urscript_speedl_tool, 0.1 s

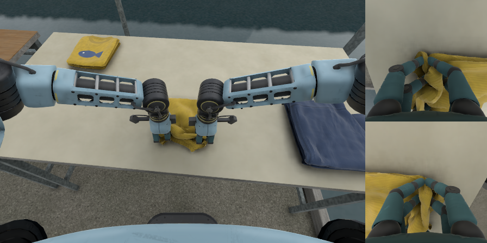R 72 550 285, 0 100 0, 3 0 -100, 0, tips 19 -10 131, 19 5 132, -19 1 130, -19 -17 129. L -69 554 298, 0 100 4, -2 -4 100, 1, tips 18 8 131, 19 -9 131, -19 5 127, -19 30 130. Base. Head 0 57. Camera 574, 0 84 54, 100 0 0

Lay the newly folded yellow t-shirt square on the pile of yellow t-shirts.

speedl(in_tool([0.000, 0.000, 0.000, 0.00, 0.00, 0.00]), a=5) # right
rq_move(255) # right
set_thumb([0.000, 0.000, 0.000]) # right
set_index([0.000, 0.000, 0.000]) # right
set_middle([0.000, 0.000, 0.000]) # right
set_ring([0.000, 0.000, 0.000]) # right
speedl(in_tool([0.005, 0.002, -0.009, 0.00, 0.00, 0.00]), a=5) # left
rq_move(255) # left
set_thumb([0.000, 0.000, 0.000]) # left
set_index([0.000, 0.000, 0.000]) # left
set_middle([0.000, 0.000, 0.000]) # left
set_ring([0.000, 0.000, 0.000]) # left
set_base([0.000, 0.000, 0.00])
set_head([0.00, 0.00])
